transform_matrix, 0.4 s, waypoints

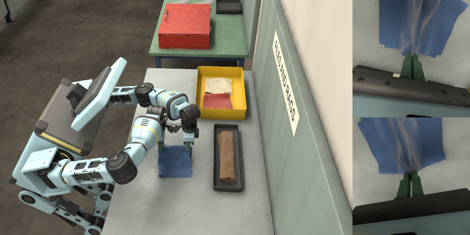R 497 -2 98, 4 0 -100, 6 -100 1, 6. L 624 7 97, -4 -1 -100, -7 100 0, 2. Base. Camera 706 -1137 1276, -9 75 -65, 100 9 -3
right matrix: 0.997 0.062 0.044 0.497 0.063 -0.998 -0.005 -0.002 0.044 0.007 -0.999 0.098; gripper: 0.006
left matrix: -0.997 -0.067 -0.044 0.624 -0.067 0.998 -0.005 0.007 0.044 -0.002 -0.999 0.097; gripper: 0.002
base: 0.000 0.000 0.000

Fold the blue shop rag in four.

right matrix: 0.987 0.153 0.053 0.494 0.153 -0.988 -0.001 -0.004 0.052 0.009 -0.999 0.146; gripper: 0.007
left matrix: -0.986 -0.156 -0.050 0.620 -0.156 0.988 -0.009 0.019 0.051 -0.001 -0.999 0.144; gripper: 0.000
